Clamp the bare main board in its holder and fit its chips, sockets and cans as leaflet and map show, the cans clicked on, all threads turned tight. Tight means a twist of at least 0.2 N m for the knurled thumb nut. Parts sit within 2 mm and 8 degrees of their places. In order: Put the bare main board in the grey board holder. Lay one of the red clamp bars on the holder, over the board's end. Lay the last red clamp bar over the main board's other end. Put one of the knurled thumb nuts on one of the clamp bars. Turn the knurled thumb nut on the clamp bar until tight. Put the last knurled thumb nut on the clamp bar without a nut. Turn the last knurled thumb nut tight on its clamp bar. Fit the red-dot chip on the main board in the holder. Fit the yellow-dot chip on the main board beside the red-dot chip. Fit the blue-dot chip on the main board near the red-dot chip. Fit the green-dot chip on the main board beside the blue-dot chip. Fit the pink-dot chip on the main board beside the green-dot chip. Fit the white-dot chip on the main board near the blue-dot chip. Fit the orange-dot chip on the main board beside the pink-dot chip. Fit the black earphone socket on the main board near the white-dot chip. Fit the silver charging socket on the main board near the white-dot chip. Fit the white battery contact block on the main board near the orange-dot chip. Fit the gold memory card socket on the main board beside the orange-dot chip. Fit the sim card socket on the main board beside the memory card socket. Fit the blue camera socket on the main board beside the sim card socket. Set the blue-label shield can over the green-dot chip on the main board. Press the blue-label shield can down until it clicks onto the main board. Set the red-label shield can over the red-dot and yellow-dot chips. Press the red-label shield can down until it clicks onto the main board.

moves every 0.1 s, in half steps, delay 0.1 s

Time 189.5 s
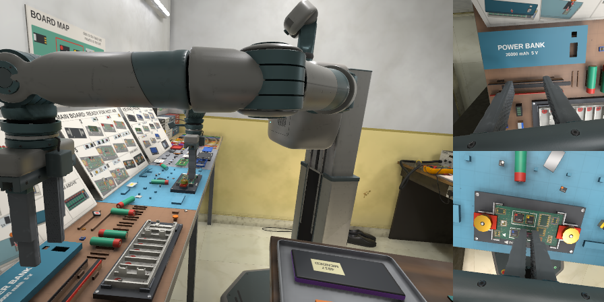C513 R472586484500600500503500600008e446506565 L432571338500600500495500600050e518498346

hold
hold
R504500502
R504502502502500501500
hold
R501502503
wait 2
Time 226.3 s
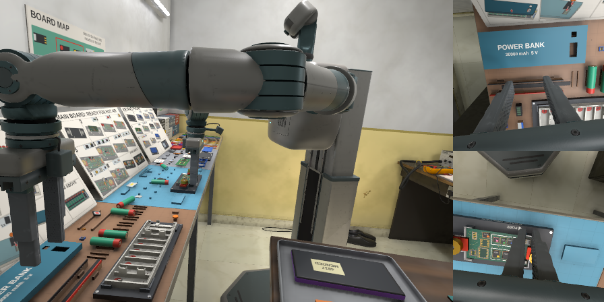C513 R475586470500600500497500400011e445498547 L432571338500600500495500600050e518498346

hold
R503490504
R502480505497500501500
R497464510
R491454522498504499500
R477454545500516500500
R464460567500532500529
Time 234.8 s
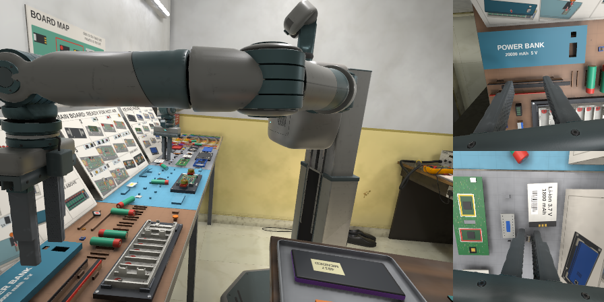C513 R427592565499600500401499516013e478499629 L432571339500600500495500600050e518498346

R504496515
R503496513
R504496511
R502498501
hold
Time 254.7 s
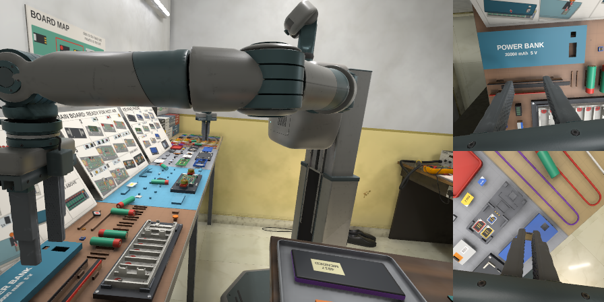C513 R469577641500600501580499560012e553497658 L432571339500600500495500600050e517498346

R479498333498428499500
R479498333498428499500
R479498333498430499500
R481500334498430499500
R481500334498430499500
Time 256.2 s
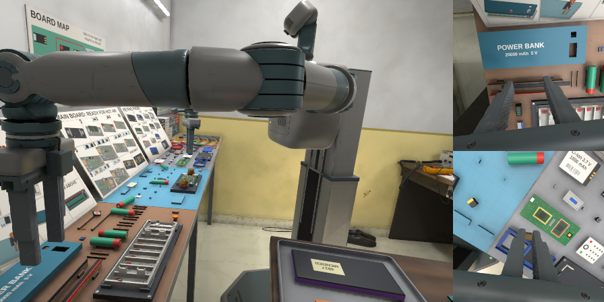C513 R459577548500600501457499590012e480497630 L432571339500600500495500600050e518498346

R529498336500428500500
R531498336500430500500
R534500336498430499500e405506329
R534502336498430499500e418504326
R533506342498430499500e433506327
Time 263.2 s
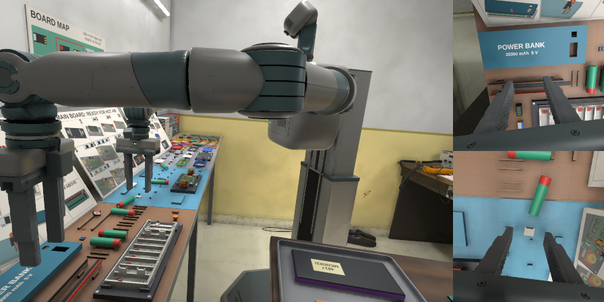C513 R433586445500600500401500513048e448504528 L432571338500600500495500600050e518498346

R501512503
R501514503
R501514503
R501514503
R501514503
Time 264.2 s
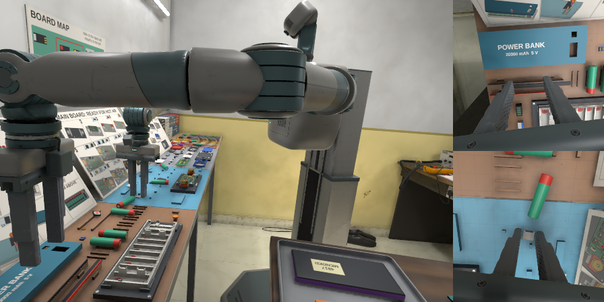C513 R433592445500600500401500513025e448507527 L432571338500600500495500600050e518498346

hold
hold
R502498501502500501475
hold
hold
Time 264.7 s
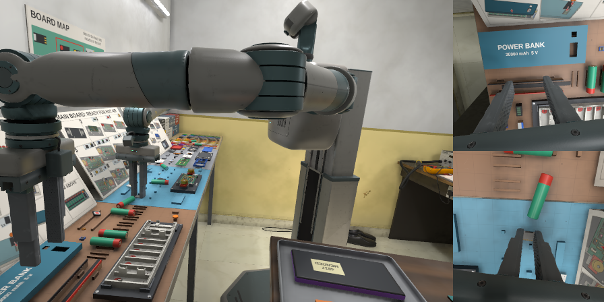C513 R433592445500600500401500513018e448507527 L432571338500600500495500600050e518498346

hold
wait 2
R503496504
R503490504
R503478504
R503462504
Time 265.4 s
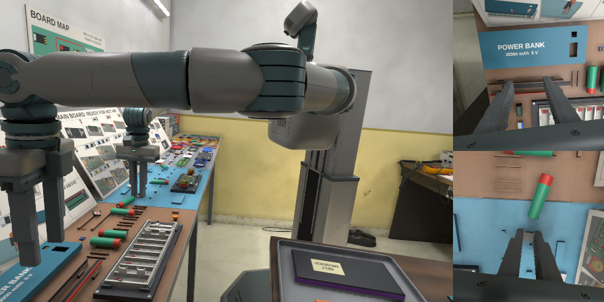C513 R433592445500600501401500513018e448507527 L432571338500600500495500600050e518498346

R504448509
R514434521500498500500
R527430540
R549436567498496499500
R565450593498494499500
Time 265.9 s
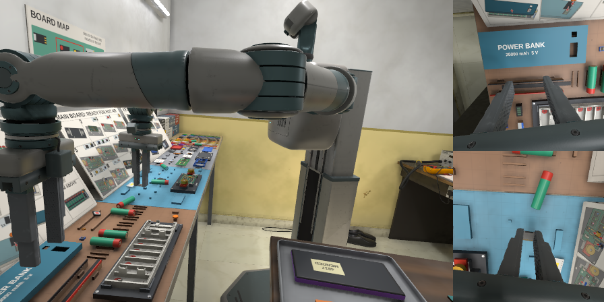C513 R435581448500600501401499512018e447502530 L432571338500600500495500600050e518498346

R578470611
R584484621501494498500
R588494623501494498500
R590500624504494497500
R590506624504494497500
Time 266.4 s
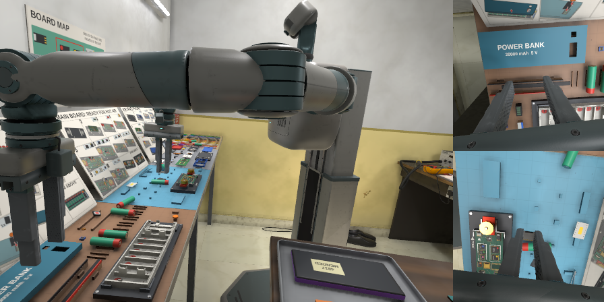C513 R449576468499600499400499508018e445497551 L432571338500600500495500600050e518498346

R584512617504494497500e509500597
R571524599501494498500
R555532577501494498500
R536538549501494498500
R521536529
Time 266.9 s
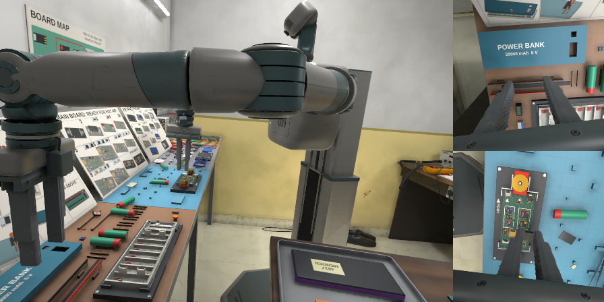C513 R462579487499600500400499505018e446498569 L432571338500600500495500600050e518498346

R509530513
R505522507
R503514504
R503508504
R502504501
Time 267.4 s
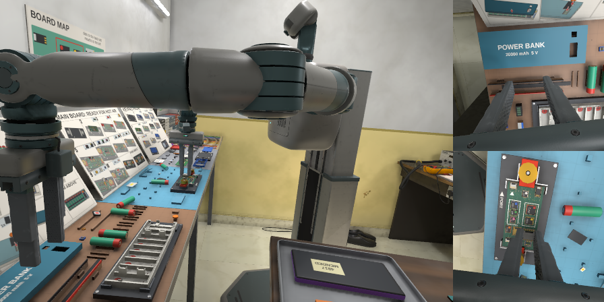C513 R464585490500600501400500503018e447501571 L432571338500600500495500600050e518498346

hold
R502500501
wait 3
R501500503
R501502503497500501500
R501504503
hold
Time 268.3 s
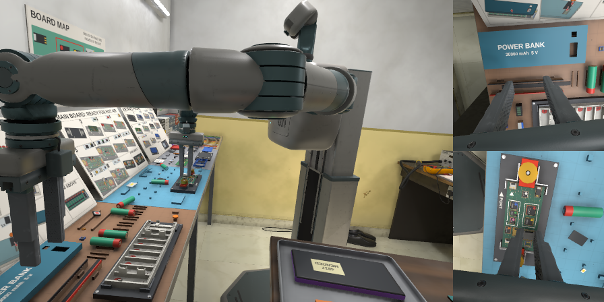C513 R464586490500600500400500503018e447502571 L432571338500600500495500600050e518498346

hold
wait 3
R502498501501500498500
hold
hold
hold
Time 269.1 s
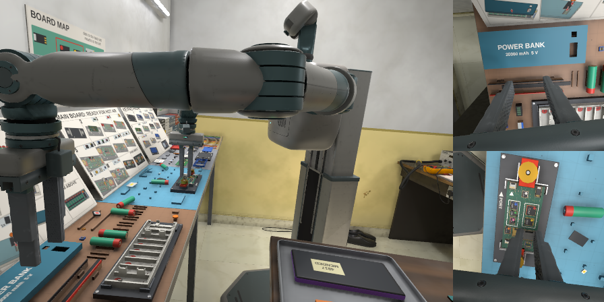C513 R464586490500600500400500503018e447503572 L432571338500600500495500600050e518498346

hold
R504498502500500500510
R504498502500500500504
hold
hold
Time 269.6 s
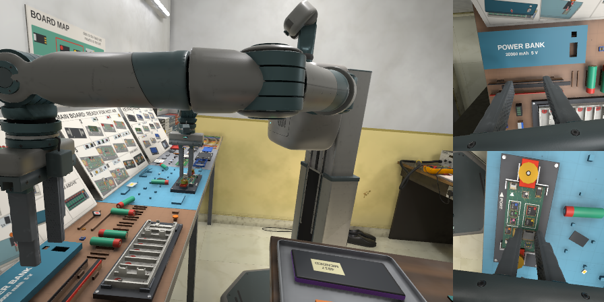C513 R465586490501600500400501503022e447503571 L432571338500600500495500600050e518498346

hold
R501500503
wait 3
R501490503499500502500 L498498517500500500494
R501478503 L494500535
R500460504 L487504561
R499444511 L481508582
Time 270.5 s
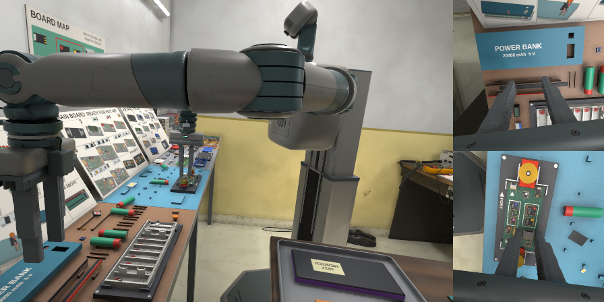C513 R464585490500600500400500503022e447502572 L432571341500600500495500600044e518498346

R493432528 L473512612
R485430553 L467516636
R472440587e527456592 L461520653
R463458618e540466621 L462526655500498500500e436510555
R456474637 L468534634e442516553
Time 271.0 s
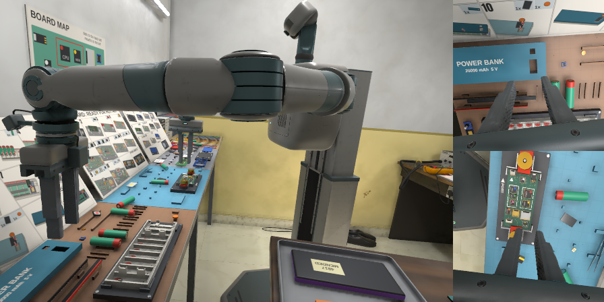C513 R461573498500600500400500503022e449495579 L425575363500600500495500600044e511500351

R453486646 L475540606
R452494648 L485544569
R452498648502500501500e577500631 L492542538
R452498648 L498534517
R452498648 L501526507
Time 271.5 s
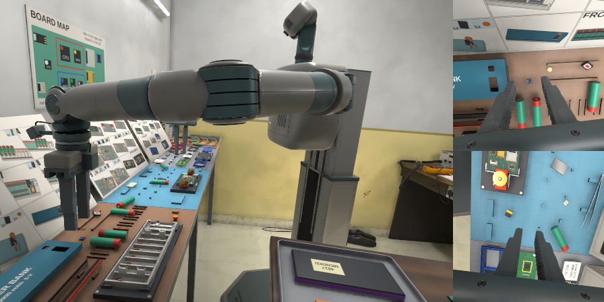C513 R452571526500600499400500503022e461492607 L421583380500600500494500600044e503503358

R452498648 L503518504
R453500646
R457500630 L502506501
R464498612e560500555
R472498587
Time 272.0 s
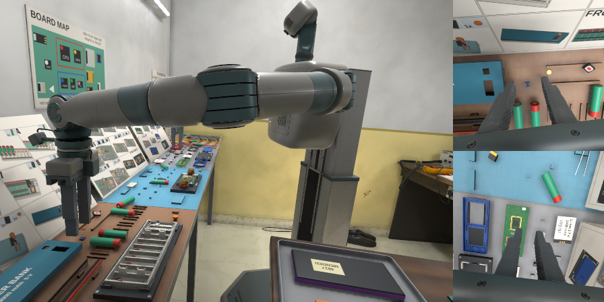C513 R442571553500600499400500503022e478493628 L421586381500600500494500600044e503504359

R478496565
R486498545
R492498529
R496498516
hold
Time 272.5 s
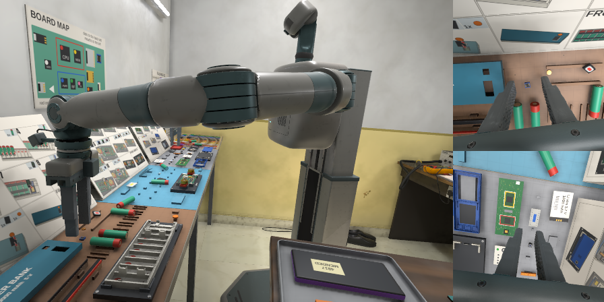C513 R438571564500600500400500503022e485493635 L421586381500600500494500600044e502505359

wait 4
R504498497 L504498497
R502496496
hold
R502496496
hold
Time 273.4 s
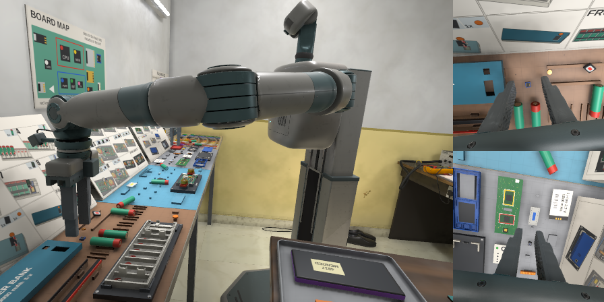C513 R438571565500600500400500503022e485493635 L421586380500600500494500600044e503505359

hold
R503498499
hold
L503500499500500500472
L501506498
L501510498
L501514498
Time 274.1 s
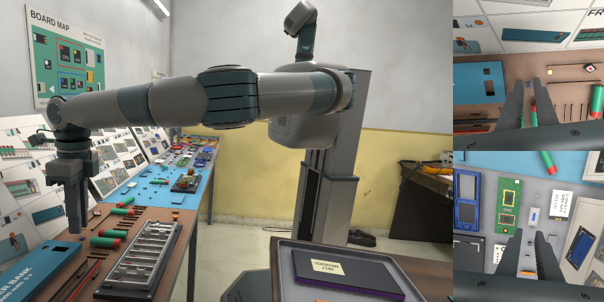C513 R438571564500600500400500503022e485493635 L421586380500600500494500600017e503505359

L501514498
L501514498500502500500
L501514498
L501514498
L502512496
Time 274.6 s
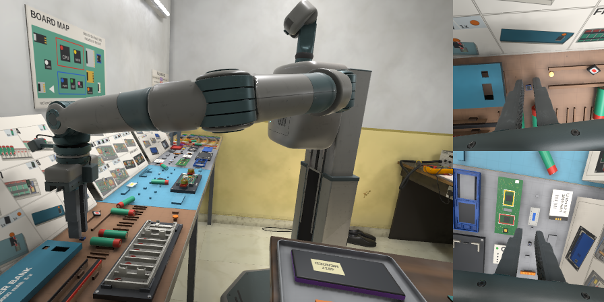C513 R438571564500600500400500503022e485493635 L420589380500600500495500600016e502506360

L501510498
L503506499
L503504499
hold
hold
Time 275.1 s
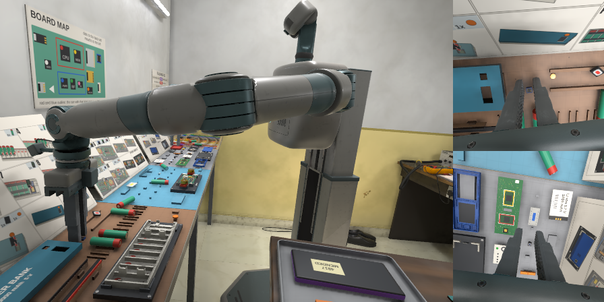C513 R438571564500600500400500503022e485493635 L420591380500600500495500600016e502508360

hold
L503498499500500500484
hold
hold
hold
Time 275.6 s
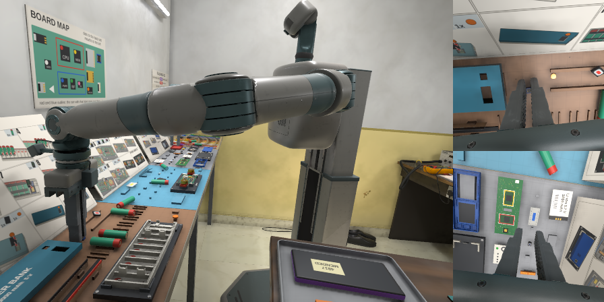C513 R438571564500600500400500503022e485493635 L420592380500600500495500600009e502508360

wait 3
L503492499
L503484499
L503468499
L503456499
L502448501
L503448499
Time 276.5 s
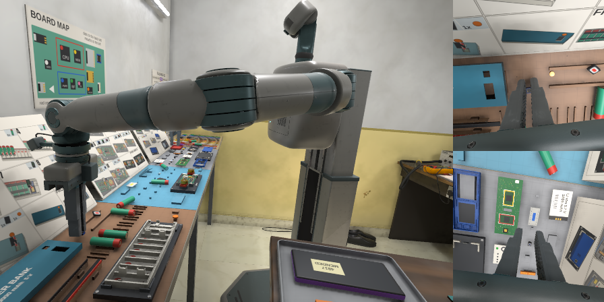C513 R438571564500600500400500503022e485493635 L420587380500600500495500600009e502506359

L502462501
L503478499
hold
hold
hold
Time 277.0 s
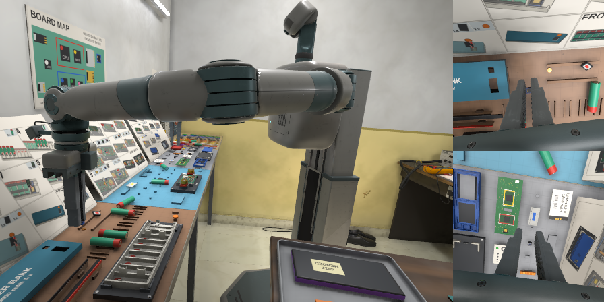C513 R438571564500600500400500503022e485493635 L420582380500600500495500600009e502503359

L505482507
L510470521
L520464548500502500500
L530468578
L543478609500504500500
L550486631
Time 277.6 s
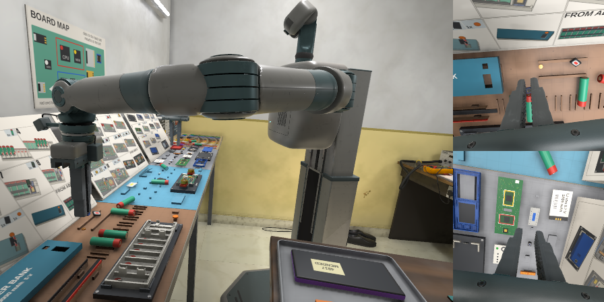C513 R438571564500600500400500503022e485493635 L422577385500600500495500600009e503500358

L557494645
L560496651503502499500
L561498654503504499500
L559498653
L559498653
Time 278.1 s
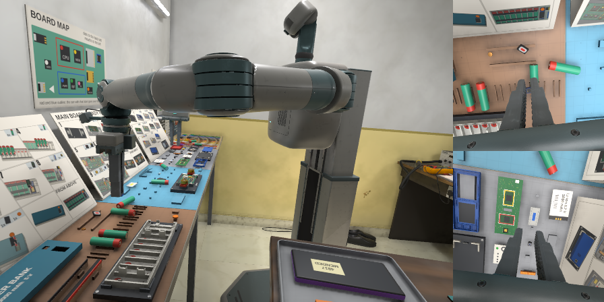C513 R438571564500600500400500503022e485493635 L432576412500600499497501600009e500500361

L559498653501502498500
L561498654e446500571
Re494500495 L561500654501504498500
L561500654
L559498653
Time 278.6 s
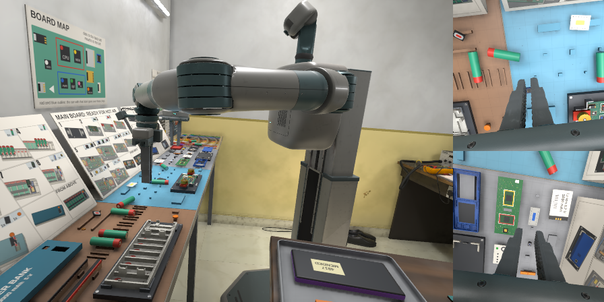C513 R438571564500600500400500503022e485494635 L443576442500600499499501600009e491500373

L561498654502502501500
L560498651502502501500
L559498653502504501500
L559500649
L552504632
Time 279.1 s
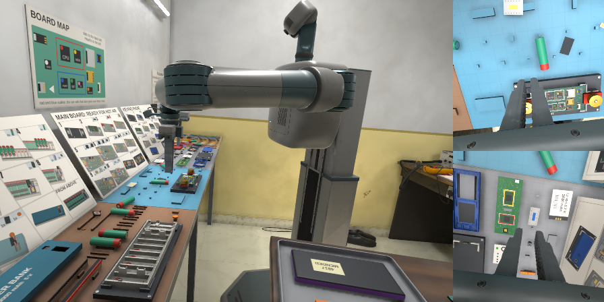C513 R438571564500600500400500503022e485493635 L452576469500600499500500600009e480501392

L544510608
L533514577502502501500
L523520552
L514520530
L508518515
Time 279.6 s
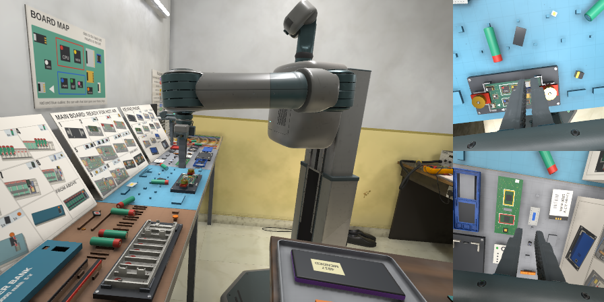C513 R438571565500600500400500503022e485493634 L460578492500600500502500600009e475503409

L504514506
L502510501
hold
hold
hold
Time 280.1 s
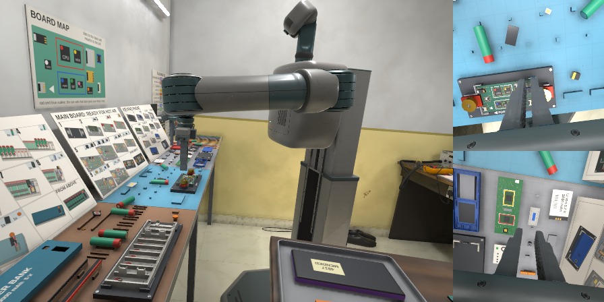C513 R438571564500600500400500503022e485493634 L461581495500600500502500600009e474506411

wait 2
L504500497498500499500
hold
L504500497
L504502497
L504506497
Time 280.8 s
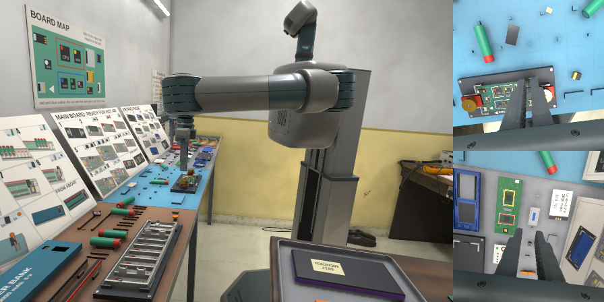C513 R438571564500600500400500503022e485493634 L461582495500600499502501600009e474506411

L503510499
L503514499
L503514499
L503514499
L503510499
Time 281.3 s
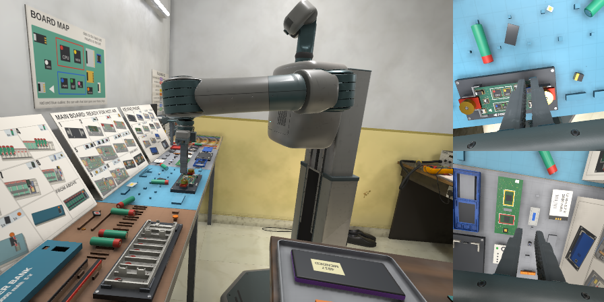C513 R438571564500600500400500503022e485493634 L462584494500600499502501600009e475507411

L503508499
L501506498
hold
hold
L503500499
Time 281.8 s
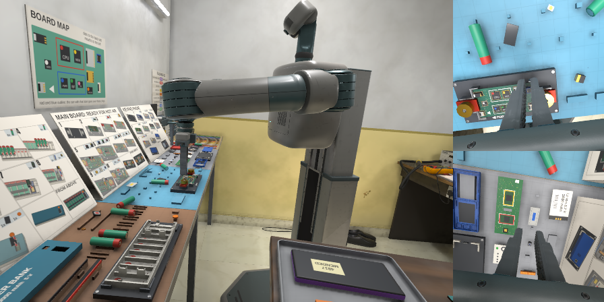C513 R438571564500600500400500503022e485493634 L461586494500600499502501600009e475508411

hold
hold
L503498499500500500510
L504498497500500500504
hold
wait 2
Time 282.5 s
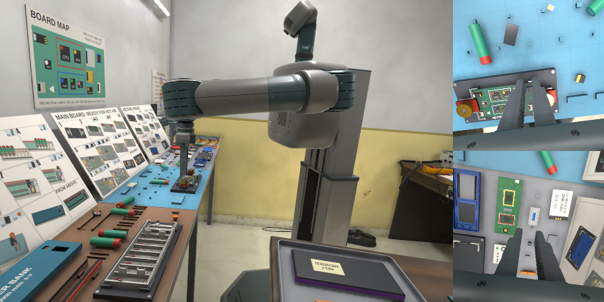C513 R438571564500600500400500503022e485493634 L462586494500600499502501600013e475508411

hold
hold
R501504494500500500533 L503490499502500501500
R497510487 L503478499502504501500
R492522480 L501458498502520501500
R488534474 L502440496502540501537
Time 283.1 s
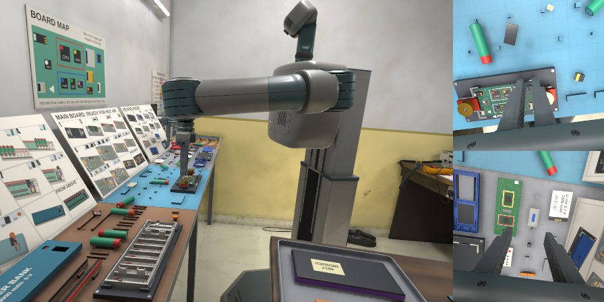C513 R437572564500600500400500503055e485493634 L462584494500600500503500600013e475508411

R488546474 L501418489500566500500
R491554478 L505404476500584500500
R495552484 L510400445500598500500
R500544491 L515410413500604500500
R501532494 L519434382500606500500
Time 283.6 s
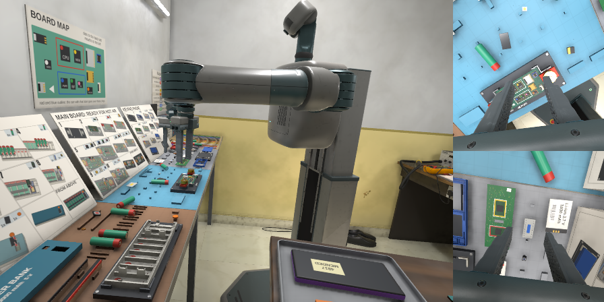C513 R435580560500600500400500503055e480496630 L462571492500600500543500590050e475498407

R503522495 L522460363501606498500
L523482353499606497500
R501508498 L524492351498606499500
R502502501500500500500 L524496351498606499500
R502500501 L525498349498606499500
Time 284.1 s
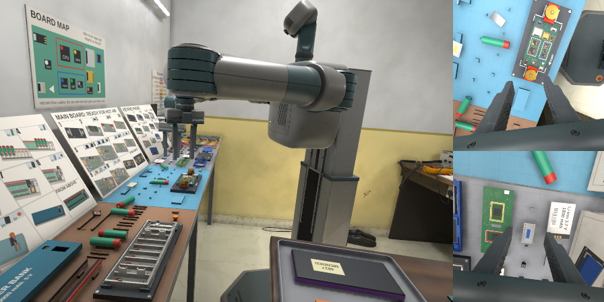C513 R435585559500600500400500503055e479499629 L465562467500600501591500541050e484493384

R503498499 L523498348498606499500
L524498346498606499500
L524500346500606500500e604502387
Re496500496 L526500347498606499500e610498392
L525500349498606499500
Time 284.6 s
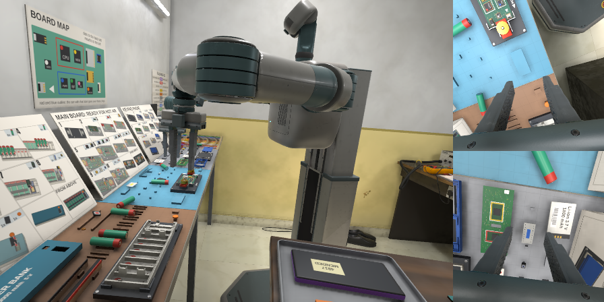C513 R435586559500600500400500503055e479499629 L470562438500600500596500472050e502494359

L524498351498608499500
L521498365498608499500
L517498381500606500500
L516500405500594500500
L512498428498578499500
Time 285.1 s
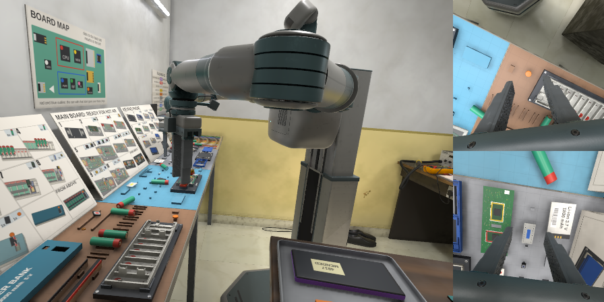C513 R435586559500600500400500503055e479499629 L474562409500600500549500413050e524494342

L509498451498552499500
L506498467
hold
L503498490499504502500
hold
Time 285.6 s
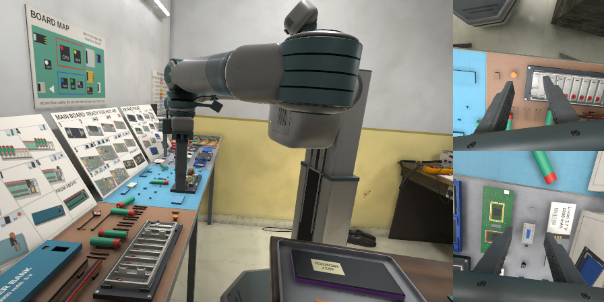C513 R435586559500600500400500503055e479499629 L475562400501600500522500402050e532495337

hold
hold
R502500501500500500473
R501502498493500501500
R502508496484500501500
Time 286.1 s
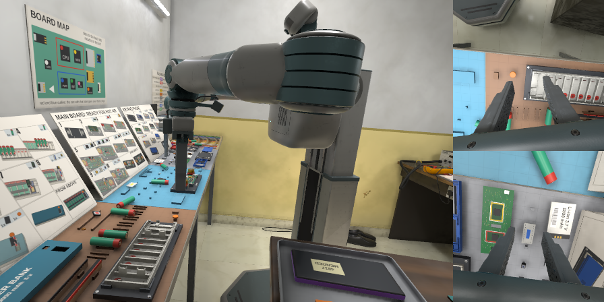C513 R435586559500600500400500502032e479499629 L475562400500600500521500402050e533495337

R502510496477500502500
R502512496475500501500
R502512496475500501500
R503514495
R501514494488500501500
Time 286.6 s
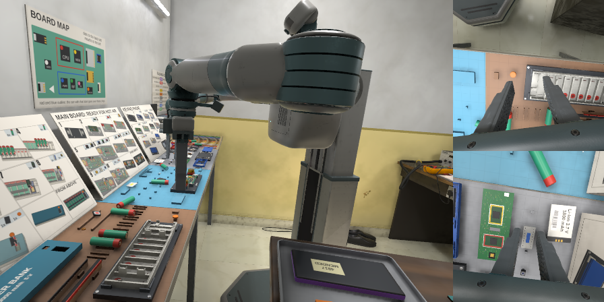C513 R435588558500599486400500503028e484500634 L475562400500600500521500402050e533495337

R503512495
R502510496
hold
R501504498
hold
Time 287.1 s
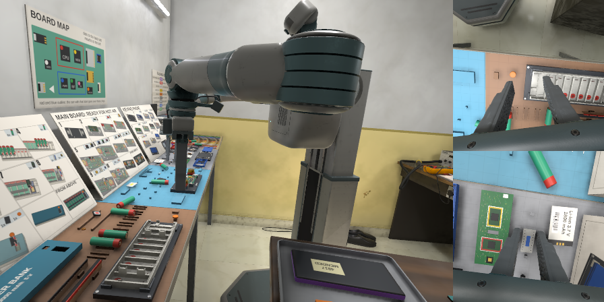C513 R435590558500598482400500502028e486502635 L475562400500600500522500402050e533495337

hold
hold
R502498501
hold
R502496501
R503496499
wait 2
R503496499500500500472
hold
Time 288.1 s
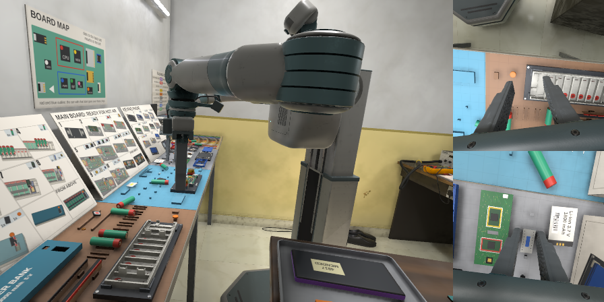C513 R435591558500598482400500502028e486502635 L475562400500600500521500402050e533495337

hold
R502498501
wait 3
R503494499
R503488499
R504472497509500500500e482486487
